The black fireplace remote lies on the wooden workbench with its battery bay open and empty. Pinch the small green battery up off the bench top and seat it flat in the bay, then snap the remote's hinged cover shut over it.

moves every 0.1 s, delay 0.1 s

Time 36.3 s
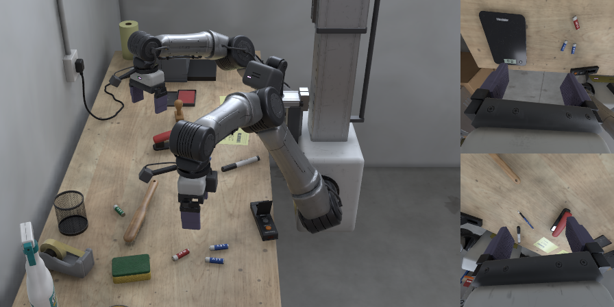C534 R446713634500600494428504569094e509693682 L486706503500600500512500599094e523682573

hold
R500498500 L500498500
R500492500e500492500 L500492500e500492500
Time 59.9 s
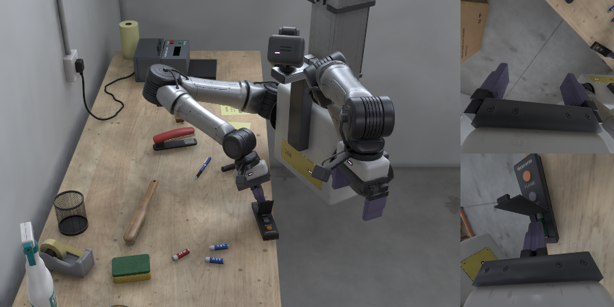C534 R528764584535586464407536495000e454707656 L565676474500600500460500592094e562651553

R501519504
R500520504
R499520504
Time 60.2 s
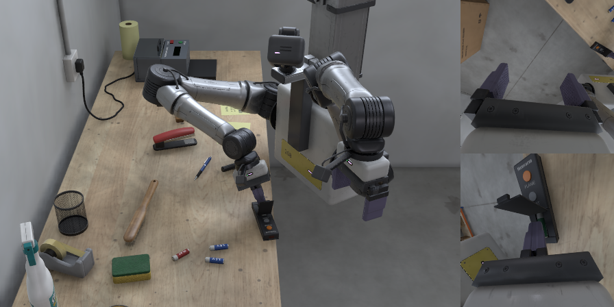C534 R528764584536586464407536495000e454707656 L565676474500600500460500592094e562651553

R498520504
R498520504
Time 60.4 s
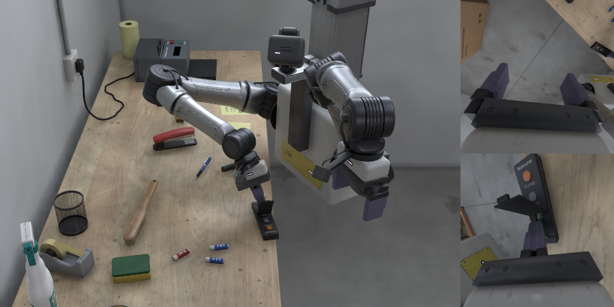C534 R528764584536586463407537495000e453707656 L565676474500600500460500592094e562652553

R499521504
R500515501
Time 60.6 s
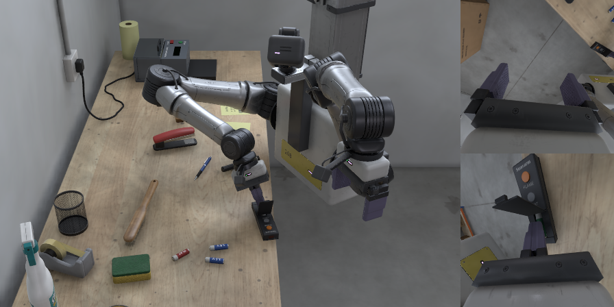C534 R527766584536586465407536495000e453708657 L564676474500600500460500592094e562652553

R498507501
R497507501
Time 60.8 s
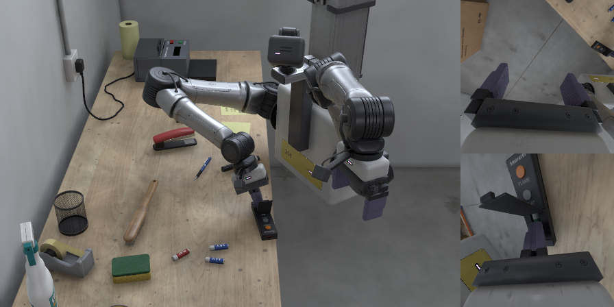C534 R527768585536586465407536495000e453709656 L565676474500600500460500592094e562652553

hold
R496507500
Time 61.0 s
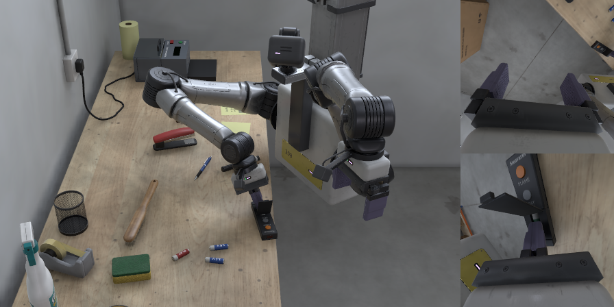C534 R527768585536586465407537495000e453710657 L565676474500600500460500592094e562652553

hold
hold
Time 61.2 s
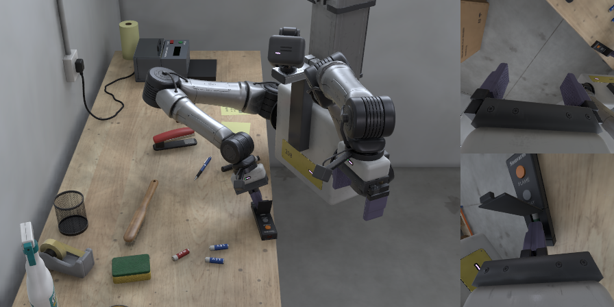C534 R526768585536586465407537495000e453710657 L565676474500600500460500592094e562652553

hold
R500502501
R501497500500501503526e504490497
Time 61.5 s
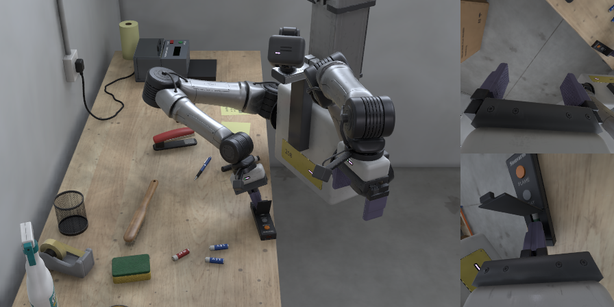C534 R526768585536586465407537495000e452710657 L565676474500600500460500592094e562652553

R499493499499499508500e508481494
R496491498498496513500e510476493
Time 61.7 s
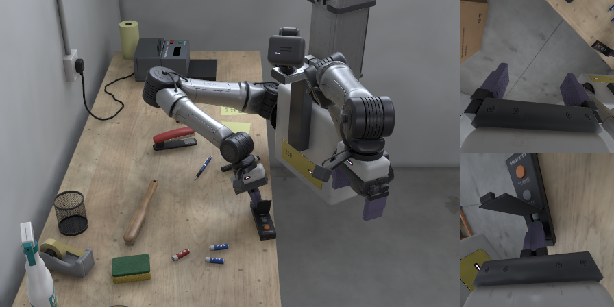C534 R526768585535587465407535496000e453708656 L565676474500600500460500592094e562652553

R494493498498495516500e511477491
R493497498498495517500e512477490
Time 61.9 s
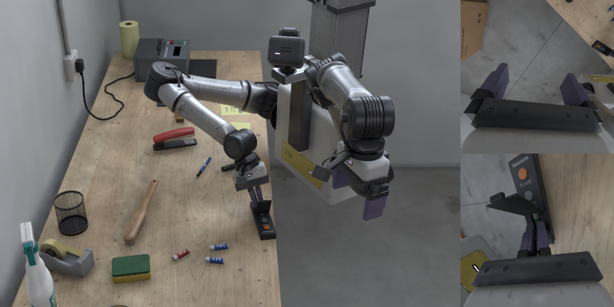C534 R525766584528589464404527493009e455703655 L565676474500600500460500592094e562652553

R493500498497495516500e512480490
R494502498497495515500
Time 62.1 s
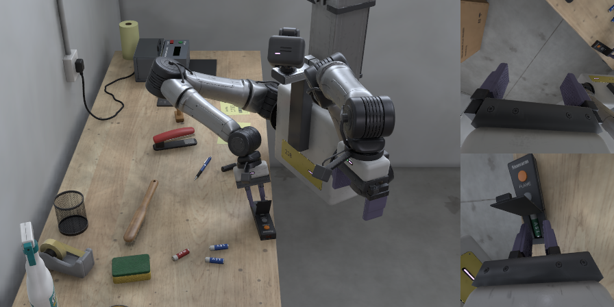C534 R524765584518591464402515489026e458699653 L565676474500600500460500592094e562652553

R496502499499497510500
hold
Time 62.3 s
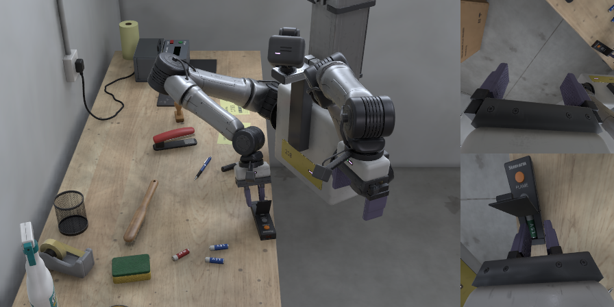C534 R523765584509592462401503485026e460695651 L565676474500600500460500592094e562652553

hold
hold
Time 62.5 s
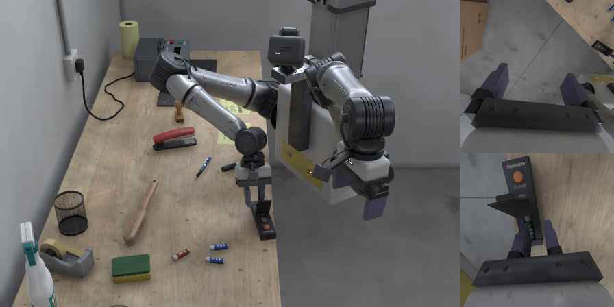C534 R522765583506592462401500484026e461694650 L565676474500600500460500592094e562652553

R500506500
R500511500
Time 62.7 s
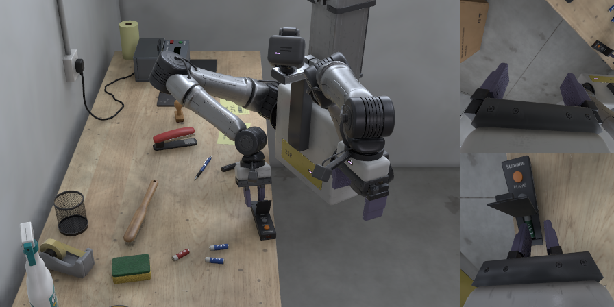C534 R522765583506592462401500484026e461694650 L565676474500600500460500592094e562652553

R500512501
R500510501
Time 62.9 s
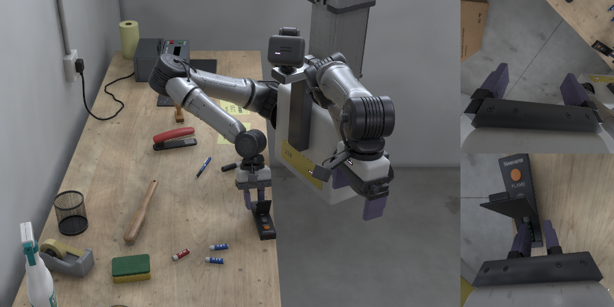C534 R522768583506592462401500484026e460696649 L565676474500600500460500592094e562652553

R500508501
hold
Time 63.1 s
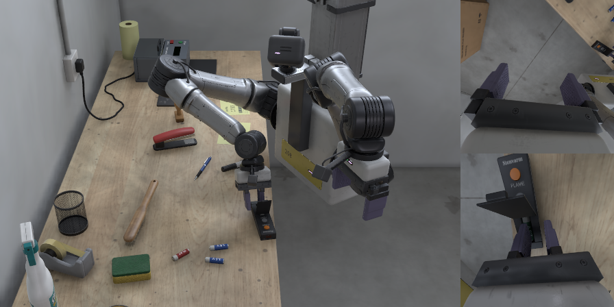C534 R522768583507592462401500484026e460696649 L565676474500600500460500592094e562652553

hold
R501497500501500501503
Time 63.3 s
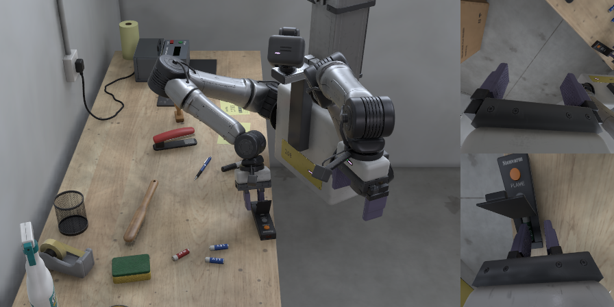C534 R522768583507592462401501484026e460696649 L565676474500600500460500592094e562652553

R503487498504500502530
R508479495511500503500
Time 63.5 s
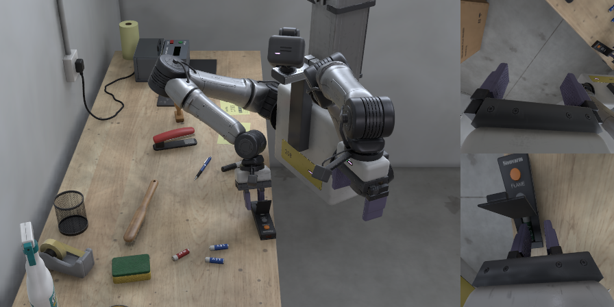C534 R523767583506593463401501484026e460696649 L565676474500600500460500592094e562652553

R512479492519500504500
R512485485523500504500
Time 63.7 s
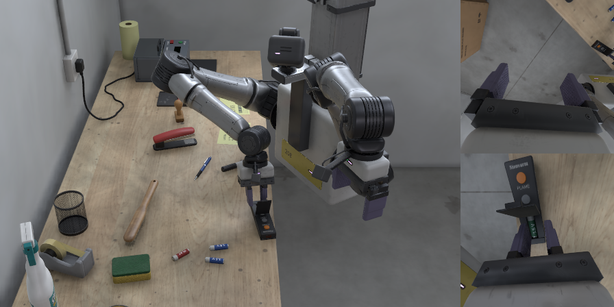C534 R524763583504596473401500484032e463692647 L565676475500600500460500592094e562652553

R510491479522500503500
R506495478519500502500
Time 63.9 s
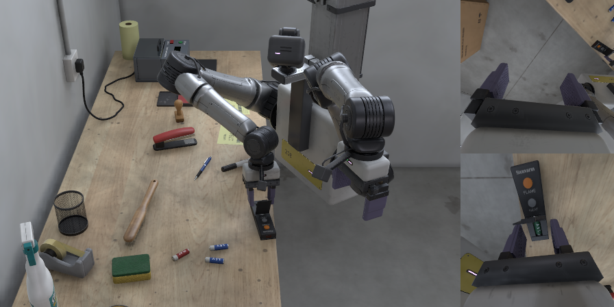C534 R527760579501599490401499484050e469689639 L565676474500600500460500592094e562652553

R504497482515500502482
R502499490508500501500
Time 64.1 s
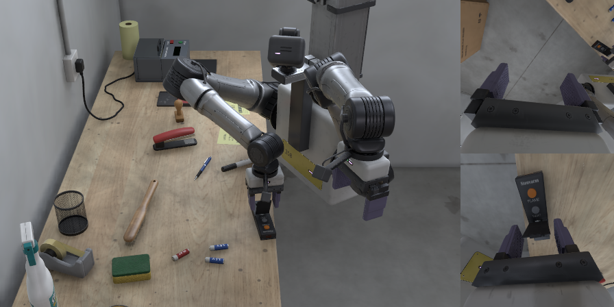C534 R528759574500600503401500484056e473690631 L565676474500600500460500592094e562652553

hold
hold
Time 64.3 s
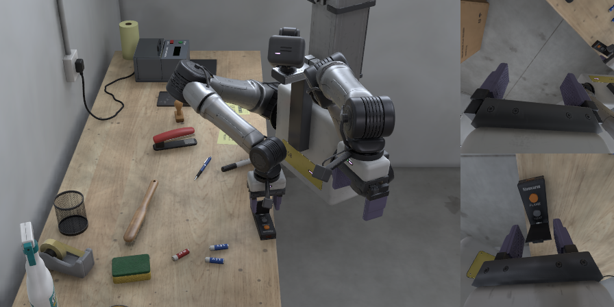C534 R529759572499600507401500484049e476690627 L565676474500600500460500592094e562652553

hold
hold
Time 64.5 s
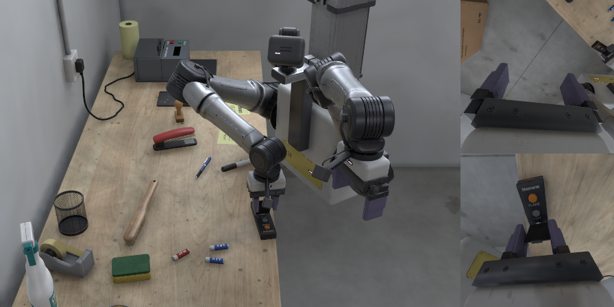C534 R529759573499600507401500484039e476690627 L565676474500600500460500592094e562652553

hold
R500500500500500500496
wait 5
R499499503492500499500e496494511
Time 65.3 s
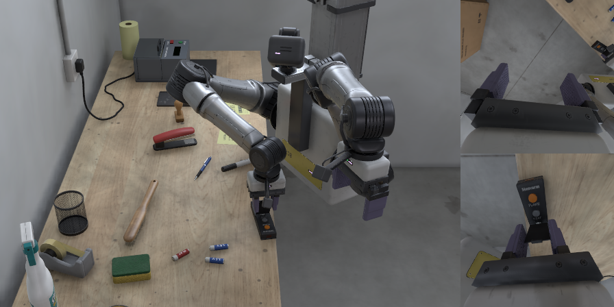C534 R529759573499600507401500484039e476690627 L565676474500600500460500592094e562652553

R499498506484500498500
R498498509479500497500
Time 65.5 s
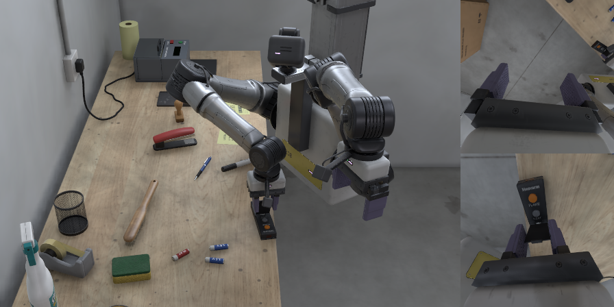C534 R529758573500600503401500484039e475689629 L565676474500600500460500592094e562652553

R498499510477500497500
R498500510476500497500
